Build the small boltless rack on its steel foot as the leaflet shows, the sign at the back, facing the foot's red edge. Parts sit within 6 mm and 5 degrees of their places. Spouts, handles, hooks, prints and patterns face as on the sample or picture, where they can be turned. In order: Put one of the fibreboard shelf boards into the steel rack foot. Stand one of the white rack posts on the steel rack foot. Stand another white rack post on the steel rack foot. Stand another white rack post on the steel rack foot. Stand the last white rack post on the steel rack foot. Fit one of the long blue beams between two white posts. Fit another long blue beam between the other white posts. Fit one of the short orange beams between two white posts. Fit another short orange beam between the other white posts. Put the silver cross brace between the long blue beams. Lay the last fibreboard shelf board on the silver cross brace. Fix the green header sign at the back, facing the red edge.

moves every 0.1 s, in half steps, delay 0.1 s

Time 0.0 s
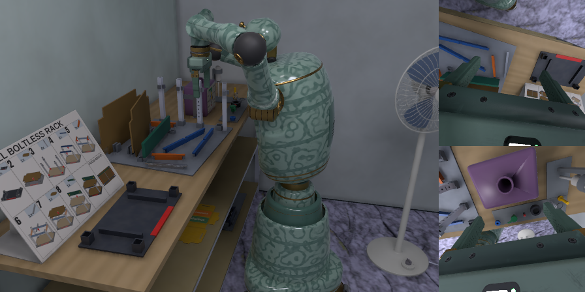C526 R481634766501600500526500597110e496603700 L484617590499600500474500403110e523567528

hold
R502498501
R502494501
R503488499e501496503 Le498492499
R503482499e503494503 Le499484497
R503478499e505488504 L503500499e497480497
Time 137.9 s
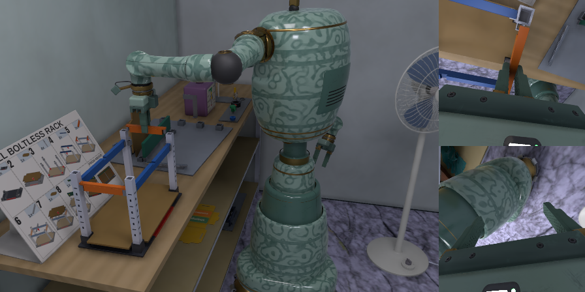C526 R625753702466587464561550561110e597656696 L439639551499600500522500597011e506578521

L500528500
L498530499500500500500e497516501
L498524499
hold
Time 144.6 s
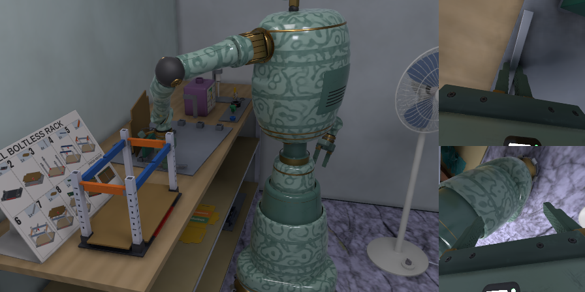C526 R625753702466587464561550561110e597656696 L445697599500600501518500598011e462589553

L500466500
L501444498
L500422494
L498404489
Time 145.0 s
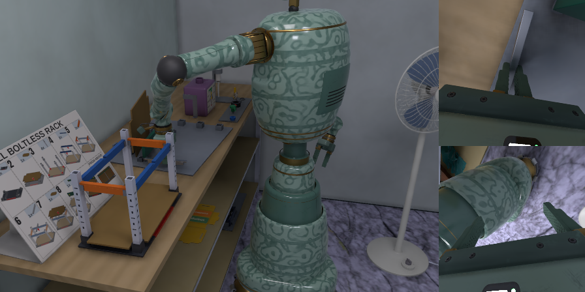C526 R625753702466587464561550561110e597656696 L445691599499600501518500598011e465587549

L494396479503502499500
L491394470505502497500
L489396458505502497500e563490445
L487400451504502499500e565494452
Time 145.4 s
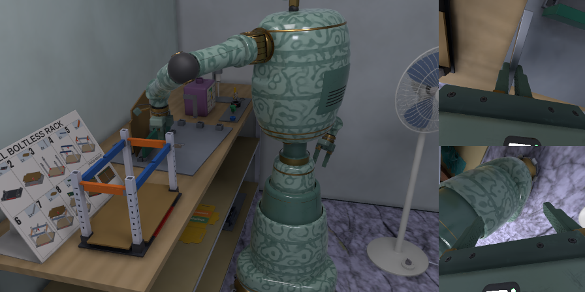C526 R625753702466587464561550561110e597656696 L444670595500600503519497598011e476582537

L487404445504502499500e560492459
L485408438505502497500e556486466
L481414430505504497500e552486471
L481420426e543488479
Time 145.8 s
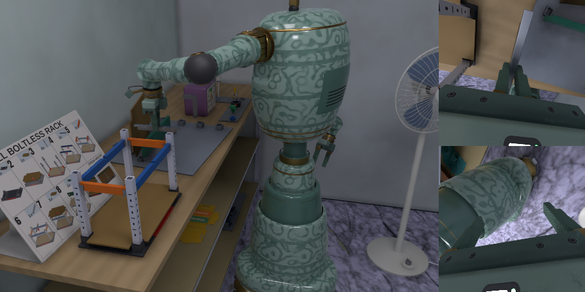C526 R625753702465587464561550561110e597656696 L441649584500600507520493598011e489580528

L479426419503502499500
L479436411505502497500
L480450403505502497500
L481466399504502499500
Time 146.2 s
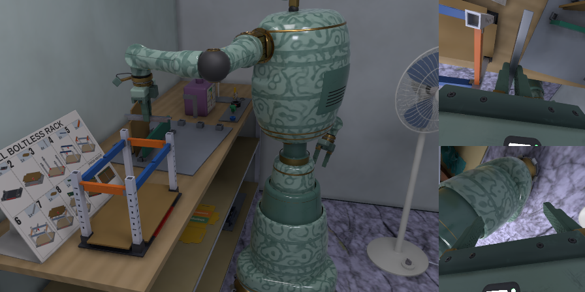C526 R625753702466587464561550561110e597656696 L437634567502600510522490597011e498577523

L481484394504502501500e522492492
L484504391504502499500
L486520392
L487532394502500501500
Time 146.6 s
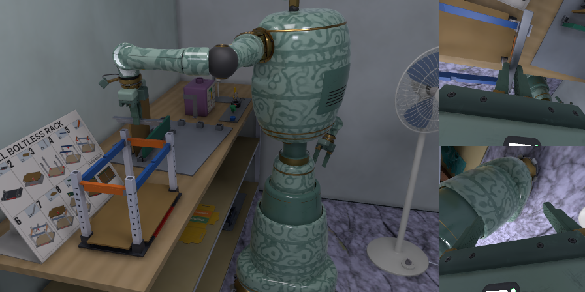C526 R625753702465587464561550561110e597656696 L434630544503599514523486596011e503574522

L488538397
L489542401e482516504
L491542419
L494536447
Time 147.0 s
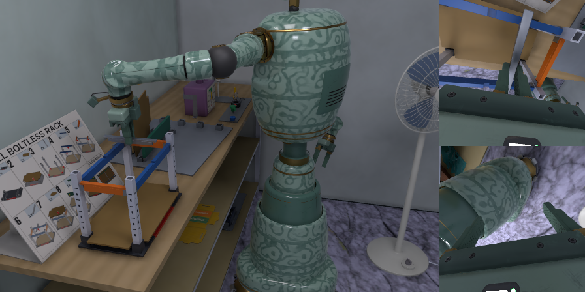C526 R625753702466587464561550561110e597656696 L432637523503599515523484596011e501575522

L498522476
L500510494
L500502500
hold
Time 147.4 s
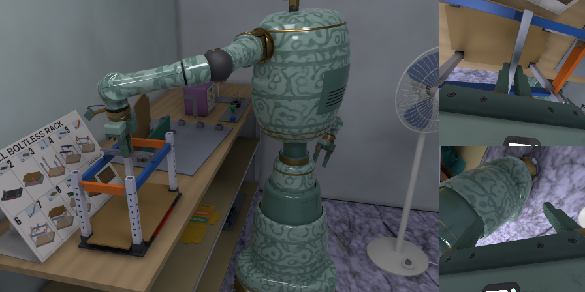C526 R625753702466587464561550561110e597656696 L431643515503599514523485596011e499577523

hold
L500502500
L500504500
L499508502
L499510502501500498500
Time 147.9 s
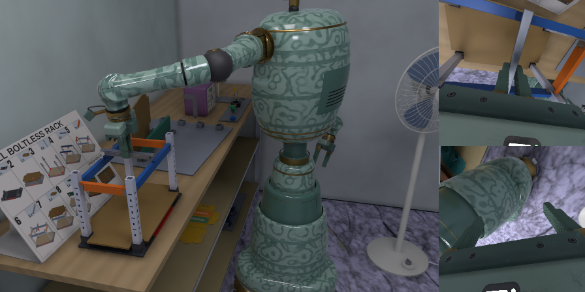C526 R625753702466587464561550561110e597656696 L431643515503599514523485596011e499578523

L500514500
L500518500
L502518501
L503522499
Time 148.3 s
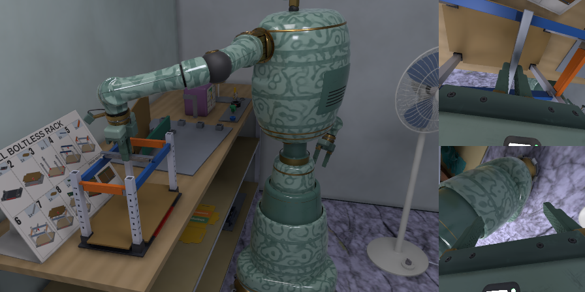C526 R625753702466587464561550561110e597656696 L431646516503599515523485596011e499579523

L501522496
L500518494
L499520489495500496500
L498522489489500496500
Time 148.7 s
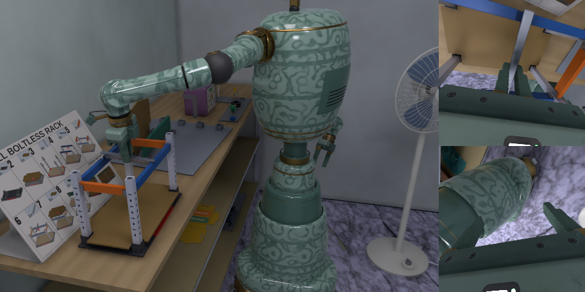C526 R625753702465587464561550561110e597656696 L431647516501599516524484596011e499580523

L499524489477500499500
L501528492470498502500
L500528494478498501500e512506496
hold
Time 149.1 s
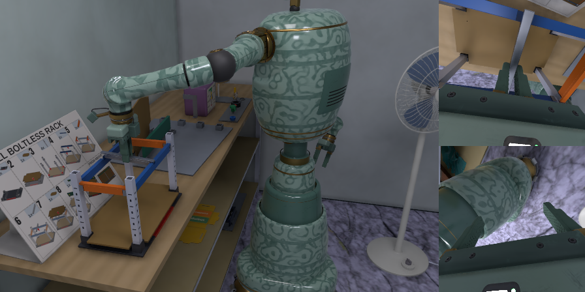C526 R625753703465587464561550561110e597656696 L431647515499600503524497597011e501578522

hold
hold
L499516496
L499506496501500496500
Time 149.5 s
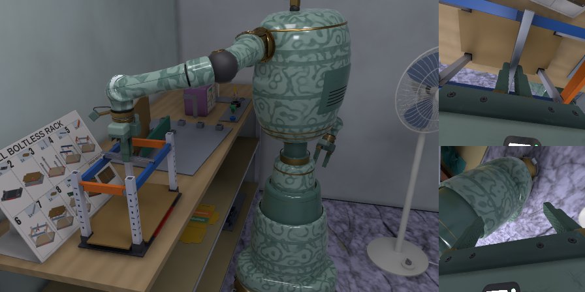C526 R625753703465587464561550561110e597656696 L431647515498600500524500597011e502579522

L501500496510500491500
L503498497516500484500
L503496497517502482500
L500494500513502487500
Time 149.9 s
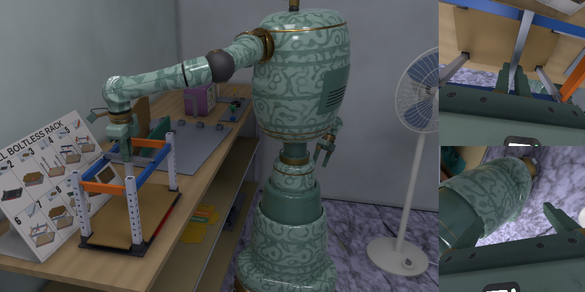C526 R625753702466587464561550561110e597656696 L431647515504600507524492597011e499578523

L502494501
L502496501503500499500
hold
hold
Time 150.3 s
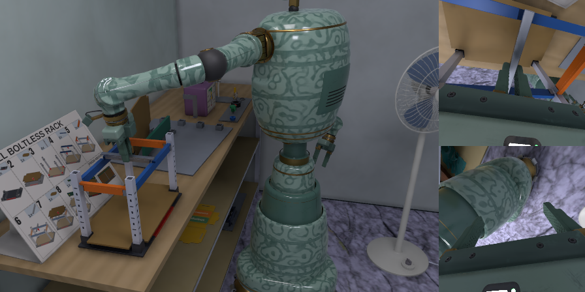C526 R625753702466587464561550561110e597656696 L431646515509599513524485596011e495577525

L500496500
L501494503500498500500
L501492503
L501492503502498501500
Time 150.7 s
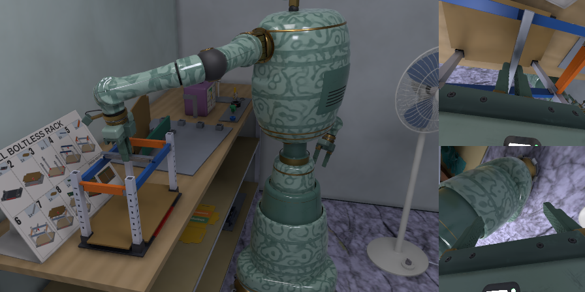C526 R625753702466587464561550561110e597656696 L431645515509599513524485596011e495577525

L501502503
L500516500
L500522500
L500518500
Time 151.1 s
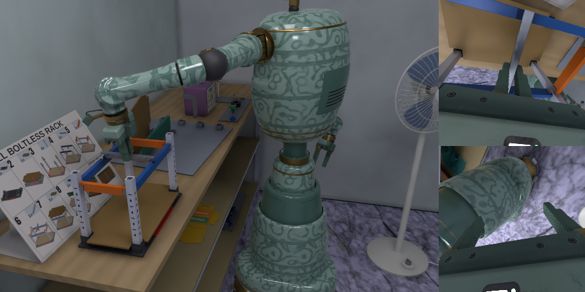C526 R625753702466587464561550561110e597656696 L431646515509599514523484596011e495578525

L501512498
L500506494
L499508491496500501500
L499510491491500501500
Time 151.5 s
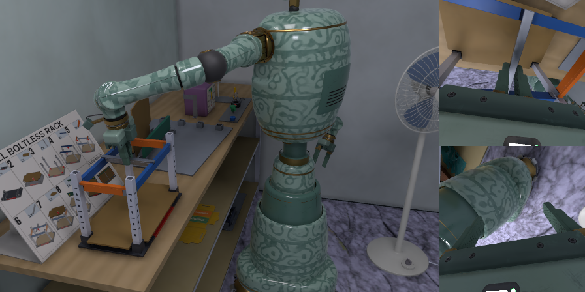C526 R625753702465587464561550561110e597656696 L431649515509599514523484596011e495579525

L500512494478500501500
L500516494472500503500e517500493
L499510497480500504500
hold
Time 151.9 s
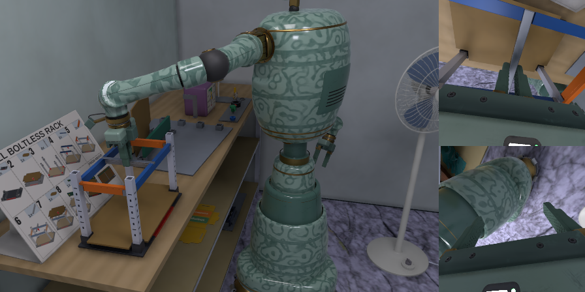C526 R625753702466587464561550561110e597656696 L431650514506600502522497597011e497578524

hold
hold
L499508497500502500523
hold
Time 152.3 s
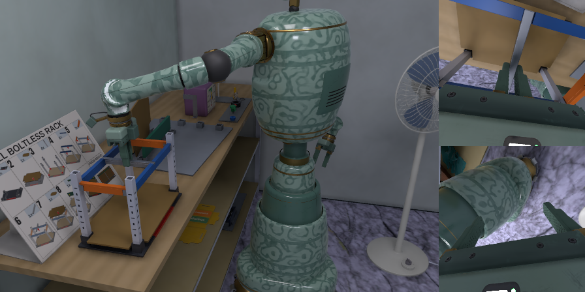C526 R625753702465587464561550561110e597656696 L431650514505600499523500597011e498578524

hold
hold
L501494503
L499486502
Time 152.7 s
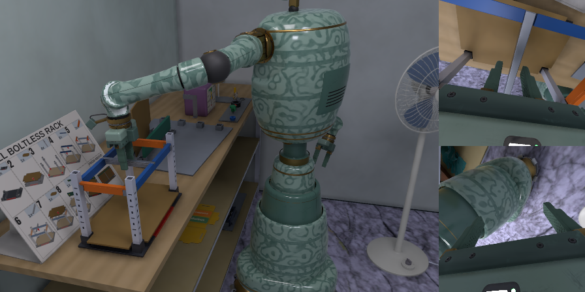C526 R625753702466587464561550561110e597656696 L431651514505600498523500597034e498578524

L499468502
L498444506
L502436530500496500500
L506442563500492500500
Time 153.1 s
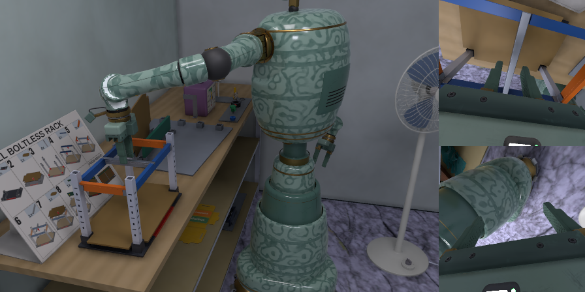C526 R625753702466587464561550561110e597656696 L431645514505600498523500597034e498575524

L510462590500486500500e512492496
L514482604500476500500e508506496
L514498608500468500500e498512499
L517508607500460500500e489516502
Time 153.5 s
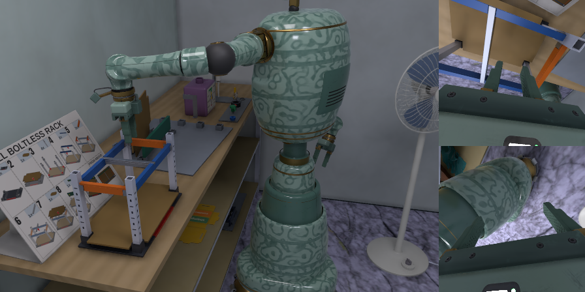C526 R625753702466587464561550561110e597656696 L432636528505600499516501599034e501573523

L517512607500456500500e486520504
L515514606500456500500e478520508
L514514604500458500500e468524513
L513514606500458500500
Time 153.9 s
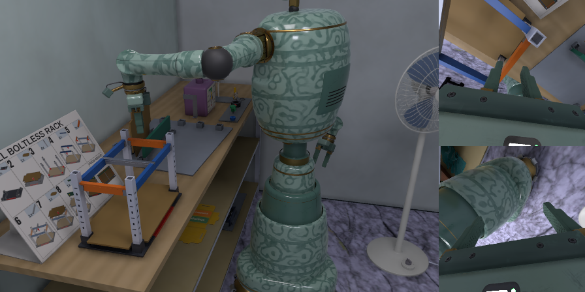C526 R625753702466587464561550561110e597656696 L435638553504600499483502598034e498576524

L511514605499456502500
L509512604499456502500
L505508605502456501500
L498506605502456501500
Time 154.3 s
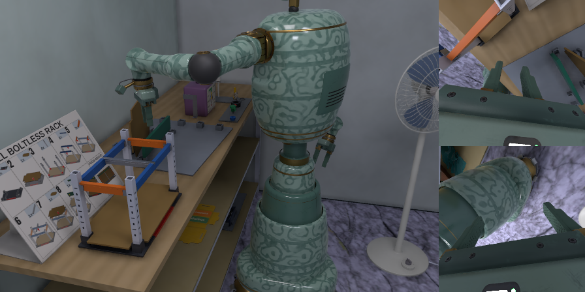C526 R625753702466587464561550561110e597656696 L437641576503600500453502588034e489580528

L492504605499456502500
L489502606499456502500
L484498604499456502500
L478496602499456502500
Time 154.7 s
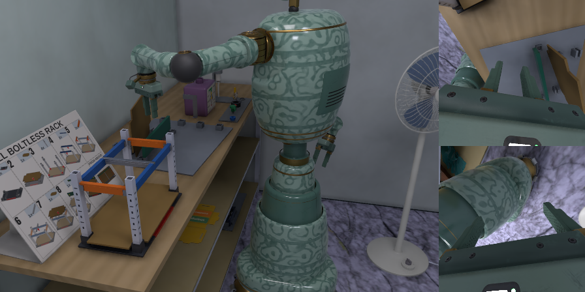C526 R625753702466587464561550561110e597656696 L436642598502600500428501569034e475581538

L472492600499456502500
L467490599501456503500e441492581
L461488597501458503500e448488584
L457484595501458503500e452486592
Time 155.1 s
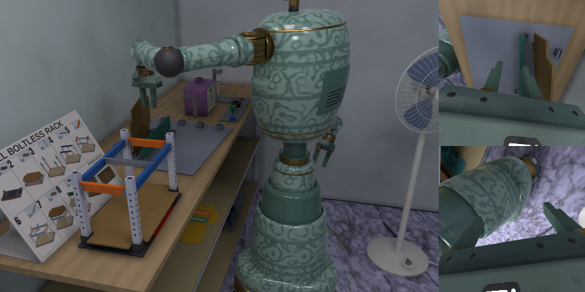C526 R625753702466587464561550561110e597656696 L431641617501600500411501546034e461581554

L455486595499458502500e460494592
L453486596499462502500e467496597
L453492596502470501500e471500604
L454498592502482501500e481498601
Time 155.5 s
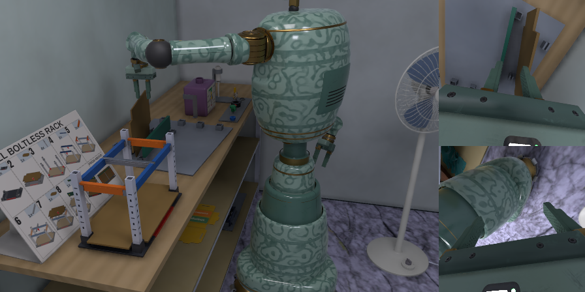C526 R625753702466587464561550561110e597656696 L420637640500600500401500514034e452579575

L462508576501492503500e488504587
L475514549
L487518521
hold
